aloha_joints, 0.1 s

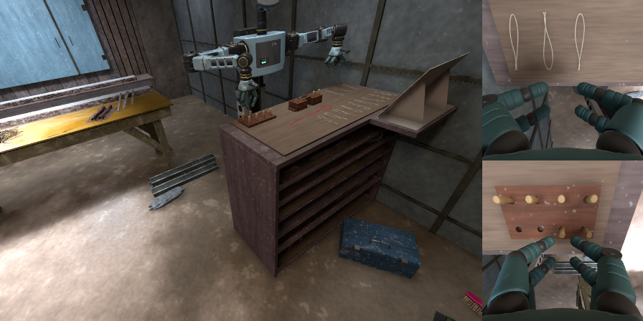R joints 89 90 -87 131 -89 91 -49, 346 -332 973, 0 0 -100, 1 -100 0, 21, tips 19 -19 131, 19 19 131, -19 19 131, -19 -19 131. L joints 82 93 -70 128 -82 99 -54, 343 357 1025, 0 0 -100, 0 -100 0, 34, tips 19 25 109, 19 -25 110, -19 -25 110, -19 25 110. Torso joints 696. Base. Camera 1301 -957 1403, -71 41 -57, 55 83 -8
[1.437, 1.625, -1.222, 2.242, -1.431, 1.732, -0.939, 0.30, 0.019, 0.025, 0.109, 0.019, -0.025, 0.110, -0.019, -0.025, 0.110, -0.019, 0.025, 0.110, 1.546, 1.577, -1.511, 2.294, -1.548, 1.596, -0.863, 0.19, 0.019, -0.019, 0.131, 0.019, 0.019, 0.131, -0.019, 0.019, 0.131, -0.019, -0.019, 0.131, 0.696, 0.000, 0.000, 0.000]

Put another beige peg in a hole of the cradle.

[1.437, 1.625, -1.222, 2.242, -1.431, 1.732, -0.939, 0.31, 0.019, 0.025, 0.110, 0.019, -0.025, 0.110, -0.019, -0.025, 0.110, -0.019, 0.025, 0.110, 1.531, 1.578, -1.524, 2.300, -1.566, 1.576, -0.860, 0.19, 0.019, -0.019, 0.131, 0.019, 0.019, 0.131, -0.019, 0.018, 0.131, -0.019, -0.019, 0.131, 0.696, 0.000, 0.000, 0.000]
